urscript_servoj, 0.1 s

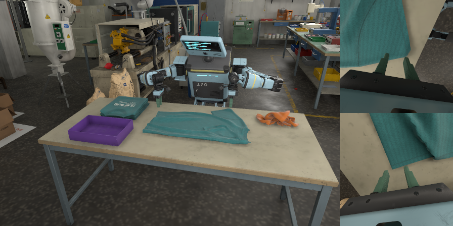R joints 110 58 -65 108 87 -105 -42, 500 -318 69, 1 0 -100, 100 0 1, 40. L joints 116 53 -73 134 93 -100 -10, 385 206 63, 1 -1 -100, -100 0 -1, 39. Torso joints 301. Base. Camera 2098 219 788, -87 -25 -43, -26 96 -3
servoj([1.9173, 1.0119, -1.1284, 1.8885, 1.5139, -1.8247, -0.7282]) # right
rq_move(161) # right
servoj([2.0219, 0.9289, -1.2815, 2.3387, 1.6259, -1.7427, -0.1726]) # left
rq_move(164) # left
set_torso([0.301])
set_base([0.000, 0.000, 0.0000])

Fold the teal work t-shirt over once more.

servoj([1.9004, 1.0148, -1.1325, 1.8945, 1.5032, -1.8100, -0.7279]) # right
servoj([2.0076, 0.9337, -1.2883, 2.3341, 1.6077, -1.7353, -0.1848]) # left
